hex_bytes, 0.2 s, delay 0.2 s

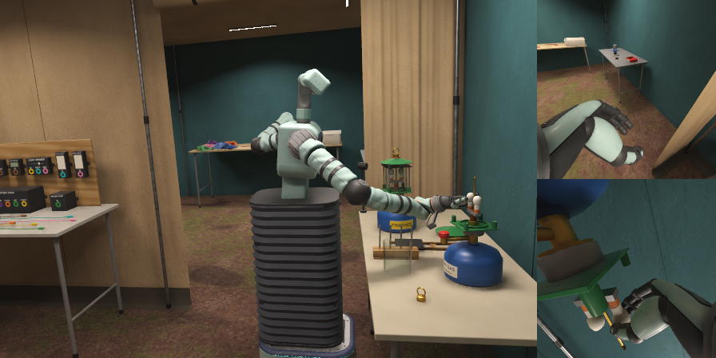R 660 367 1364, 9 -43 -90, 99 -3 12, 21, tips 12 21 105, 17 54 105, 4 55 105. L 237 251 2481, 60 74 -31, -26 -19 -95, 30, tips 13 -18 104, 18 -61 105, 3 -60 105. Base. Camera 638, -1 18 98, 100 7 0

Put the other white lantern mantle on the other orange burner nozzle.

800800800800800800C727EA79D8047FE83D81880D8198068008008008008008009FF800800800800800800800800800800800800
